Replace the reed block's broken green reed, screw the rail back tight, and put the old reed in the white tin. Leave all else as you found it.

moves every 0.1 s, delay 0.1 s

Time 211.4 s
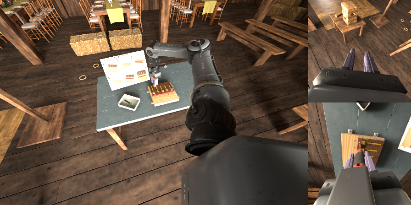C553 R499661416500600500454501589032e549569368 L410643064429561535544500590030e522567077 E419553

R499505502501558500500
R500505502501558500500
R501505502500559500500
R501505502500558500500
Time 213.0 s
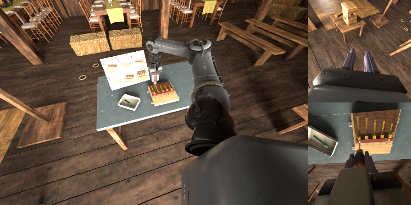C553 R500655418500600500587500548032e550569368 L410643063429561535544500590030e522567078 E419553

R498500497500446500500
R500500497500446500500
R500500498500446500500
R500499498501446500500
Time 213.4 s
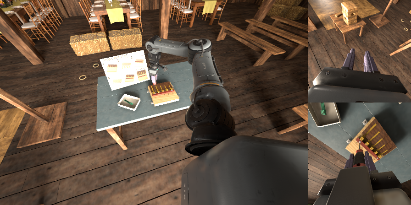C553 R499655417500600500523500597032e550569368 L410643063429561535544500590030e522567078 E419553

R501500497501445500500
R501500497500446500500
R502500498500446500500
R502499499500446500500e504497499
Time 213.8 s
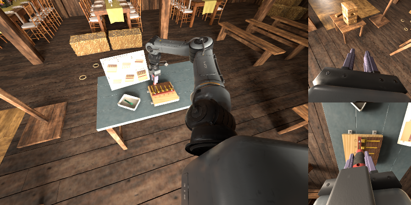C553 R499655416500600500444500583032e550566367 L410643063429562535544500590030e522567078 E419553

R503500499500446500500
R503500499500446500500
R503500500500446500500
R503500501500446500500
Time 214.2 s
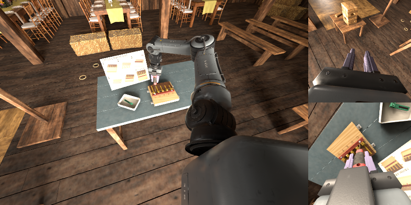C553 R501655415500600500401500515032e552564367 L410643063429561535544500590030e522567077 E419553

R502499502500445501500
R502499502500445501500e500498500
R502500502500446500500
R502500502500448500500
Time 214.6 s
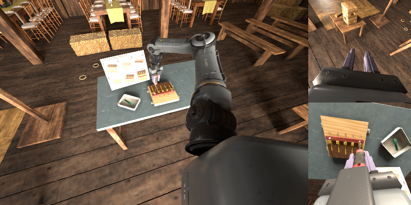C553 R502655416500600500423500436032e552563367 L410643063429562535544500590030e522567077 E419553

R501500502500456500500
R500500502500468500500
R500500501500483500500
R500500500500494500500
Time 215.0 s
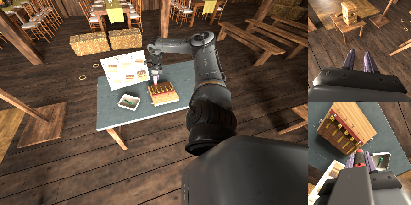C553 R502655416500600500478500402032e551562367 L410643063429561535544500590030e522567077 E419553

hold
hold
R500499500
hold
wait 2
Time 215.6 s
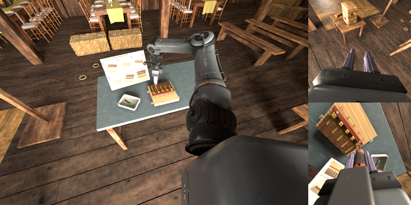C553 R502655416500600500483500401032e551562367 L410643063429561535544500590030e522567077 E419553

R500511500500501500500
R500520500501502500500
R500519499501502500500
R500512499500506500500
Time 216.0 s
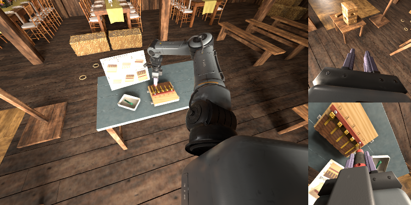C553 R502661416500600500481500402032e550563367 L410643063429561535544500590030e522567078 E419553

R500506499499525500500
R499505497500546500500
R498505497501555500500
R498505497500557500500
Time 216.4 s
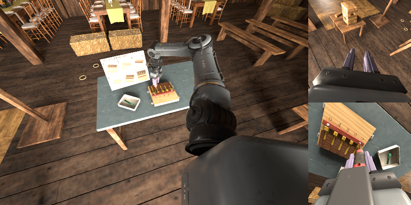C553 R502662416500600500438500421032e550565367 L410643064429561535544500590030e522567077 E419553

R497505498500557500500
R497505498500557500500
R497505499500557500500
R497505500500557500500
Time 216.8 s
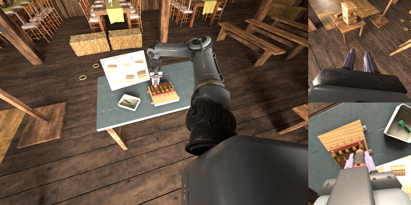C553 R501662415500600499400500496032e550566367 L410643064429561535544500590030e522567077 E419553

R497505500501557500500
R497505501501557500500
R497505502500557500500
R498505502500557500500
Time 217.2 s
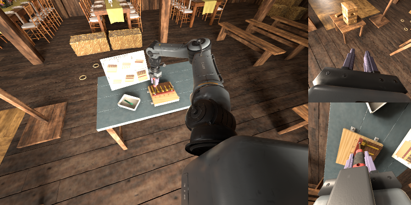C553 R500662416500600499432501574032e549568368 L410643064429561535544500590030e522567077 E419553

R499505502501557500500
R499505502501557500500
R500505503501557500500
R501505503501557500500
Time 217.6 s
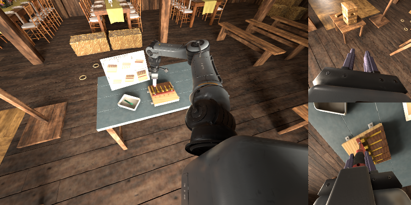C553 R499662417500600499512501599032e548570368 L410643064429561535544500590030e522567077 E419553

R501505502501557500500
R502505502501557500500
R502505502500557500500
R502505501500557500500
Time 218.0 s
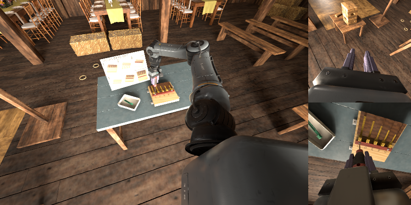C553 R500662418500600499583501555032e548570368 L410643064429561535544500590030e522567077 E419553

R502505500501557499500
R503504499501553500500
R502495499501533500500
R500485500500508500500
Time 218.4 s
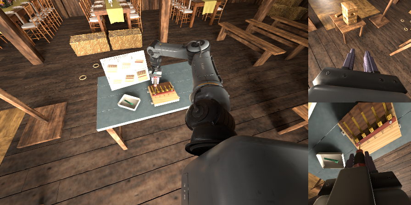C553 R501662418500600500598500479031e549570368 L410643064429561535544500590030e522567077 E419553

R499482501500479500500e501499500
R498486501500457500500e501501500
R497494499500448500500
R497498498500446500500
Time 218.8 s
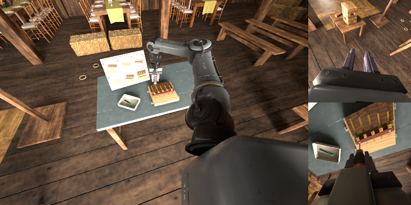C553 R500655418500600500598500519031e550569368 L410643064429561535544500590030e522567077 E419553

R498500498500446500500
R498500499500446500500
R499500498501446500500
R499500498501446500500
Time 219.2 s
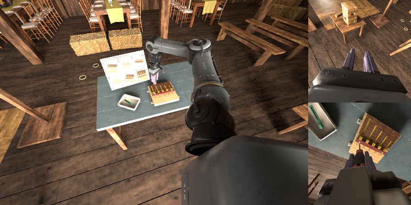C553 R499655417500600500552500585031e549569368 L410643063429561535544500590030e522567077 E419553

R500500498500446500500
R500500497500446500500
R500500497500446500500
R501500497500445500500
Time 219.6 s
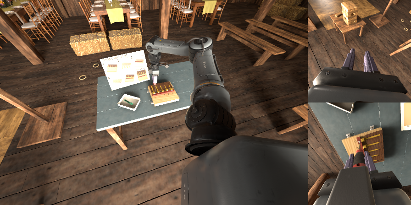C553 R499655416500600500472500596031e550567367 L410643063429561535544500590030e522567077 E419553

R502500498500446500500e504497499
R502499499500446500500
R502499499500446500500
R503500499500446500500
